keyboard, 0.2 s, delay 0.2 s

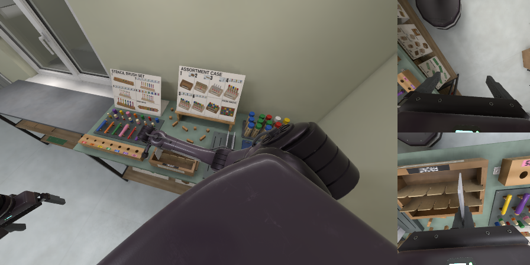R -212 700 406, 8 96 28, -97 0 26, 2. L -555 566 48, 0 100 0, -76 0 -65, 110. Base. Head -41 54. Camera 1632, 0 81 58, 100 0 0

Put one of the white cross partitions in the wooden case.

R> f12 x2
